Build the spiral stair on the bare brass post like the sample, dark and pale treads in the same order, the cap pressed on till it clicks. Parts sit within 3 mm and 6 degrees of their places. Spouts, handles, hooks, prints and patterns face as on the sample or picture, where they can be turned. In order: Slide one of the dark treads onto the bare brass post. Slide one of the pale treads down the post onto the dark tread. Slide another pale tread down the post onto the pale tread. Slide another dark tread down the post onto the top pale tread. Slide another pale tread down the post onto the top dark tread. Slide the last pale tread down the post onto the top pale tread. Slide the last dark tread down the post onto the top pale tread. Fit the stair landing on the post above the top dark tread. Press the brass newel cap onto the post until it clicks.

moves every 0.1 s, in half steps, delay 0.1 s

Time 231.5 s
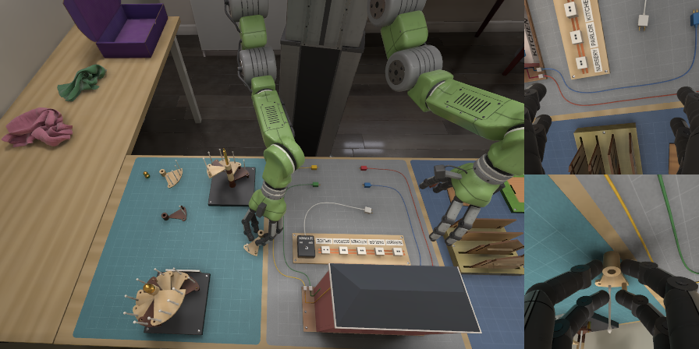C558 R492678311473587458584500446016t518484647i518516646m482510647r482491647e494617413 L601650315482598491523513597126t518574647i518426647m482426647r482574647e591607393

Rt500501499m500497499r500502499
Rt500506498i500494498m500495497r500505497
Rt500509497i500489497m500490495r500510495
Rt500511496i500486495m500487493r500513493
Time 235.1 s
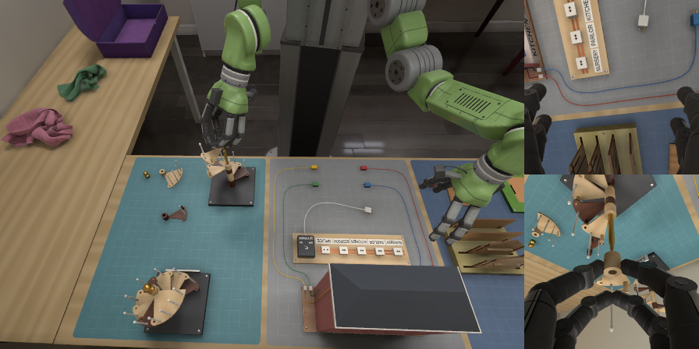C558 R469626352465585461574499432012t518487647i518515646m482506646r482495646e489607446 L601650315482598491523513597126t518574647i518426647m482426647r482574647e591607392

R501516503501502503500
R499520502
R499526502
R499532502
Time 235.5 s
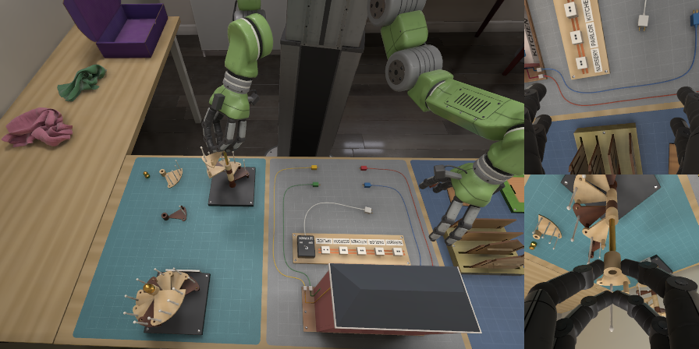C558 R469631352463585462573501432012t518487647i518515646m482506646r482495646e489608447 L601650315482598491523513597126t518574647i518426647m482426647r482574647e591607392

R501544503
R501554503
R501550503
R498540504
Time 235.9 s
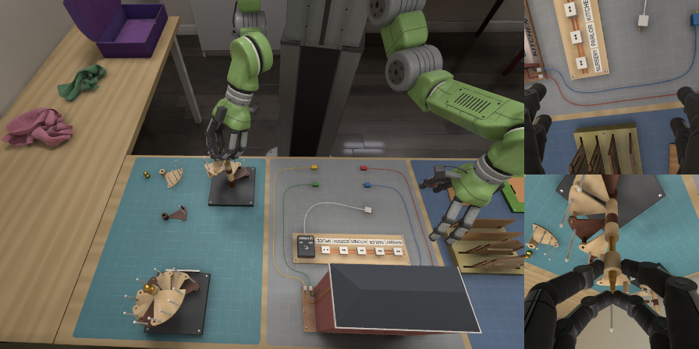C558 R469641352463585462573501432012t518487647i518515646m482506646r482495646e489611450 L601650315482598491523513597126t518574647i518426647m482426647r482574647e591607392

R498526504
R501516503
R501510503
R499508502
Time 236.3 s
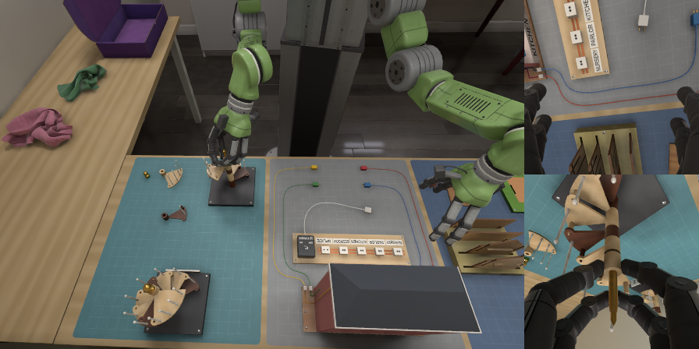C558 R469645352464585462573501432012t518487647i518515646m482506646r482495646e489611451 L601650315482598491523513597126t518574647i518426647m482426647r482574647e591607392

hold
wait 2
R501502503t500504499i500493498m500494498r500506498
Rt500501500i500499500m500499500r500501500
Rt500499500i500501500m500501500r500499500
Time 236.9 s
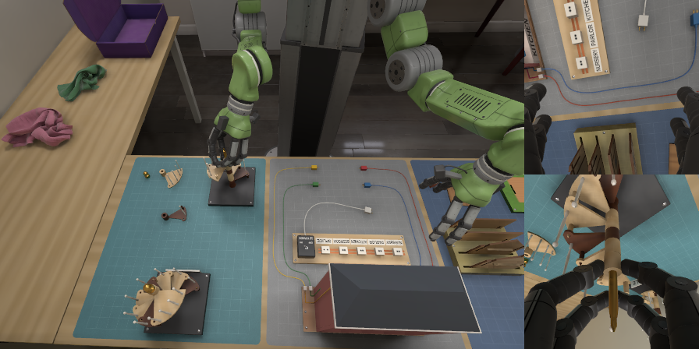C558 R469646352464585462573501432013t518487647i518516646m482506646r482494646e489612451 L601650315482598491523513597126t518574647i518426647m482426647r482574647e591607392

Rt500499500i500502500m500502500r500499500
Rt500498499i500502499m500502499r500498499
R499498502500498500500t500497500i500503500m500503500r500497500
R498488499500496500500t500492500i500508500m500512500r500487500
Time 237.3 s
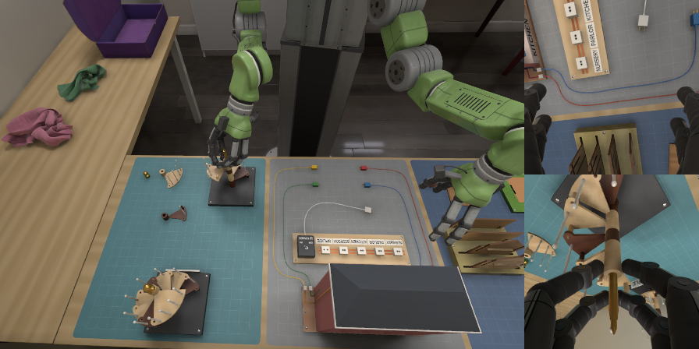C558 R469646353464585462573501432017t518485647i518518646m482509646r482493646e489612451 L601650315482598491523513597126t518574647i518426647m482426647r482574647e591607392

R498474499500492500500t500494500m500512501r500487501
R498452492500482500500i500504500m500510500r500489500
R494438485500470500500i500499500r500494500
R488434475500464500500m500503500
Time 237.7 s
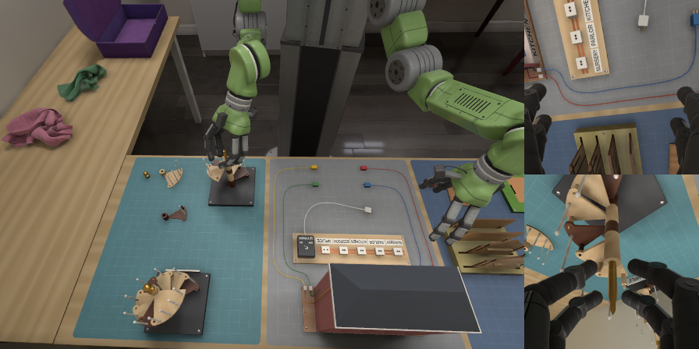C558 R469639351467585459579501439030t518478647i518525646m482520646r482480646e490610449 L601650315482598491523513597126t518574647i518426647m482426647r482574647e591607392

R483438468500462500500
R476450460501460498500
R466462454501460498500
R455476453500460500500
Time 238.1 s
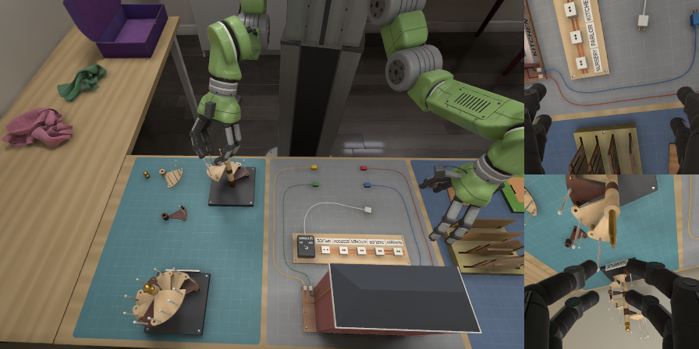C558 R465628344481586452593500463028t518478647i518523646m482522646r482478646e491609439 L601650315482598491523513597126t518574647i518426647m482426647r482574647e591607393

R449490456500460500500
R442500464500460500500
R439510469500460500500
R438518476500460500500
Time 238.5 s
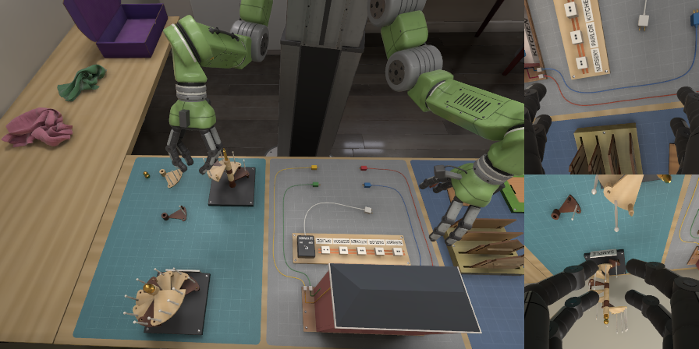C558 R455626334495586449600500491028t518478647i518522646m482522646r482478646e486609427 L601650315482598491523513597126t518574647i518426647m482426647r482574647e591607393

R438524480499460502500
R439530487499460502500
R441532491500460500500
R441536495500460500500
